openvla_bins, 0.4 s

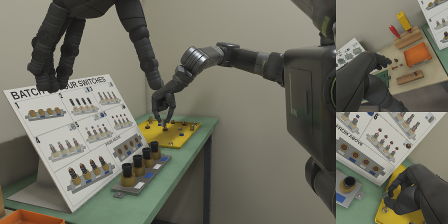R -15 24 921, 2 97 22, -94 -6 34, 4, tips 15 33 124, 16 61 125, 6 45 63, -10 42 56, -22 41 51. L -73 -37 314, 2 97 22, 99 1 -13, 96, tips 15 12 123, 21 -106 124, 4 -106 125, -13 -107 122, -28 -104 102. Base. Camera 343, -2 -98 -22

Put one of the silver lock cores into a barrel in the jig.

112 148 79 128 128 128 0 128 128 128 128 128 128 128 128 128 128 128 128 128 128 128 128 128 128 128 128 128 255 128 128 128 128 128 128 128 128 128 128 128 128 128 128 128 128 128 128
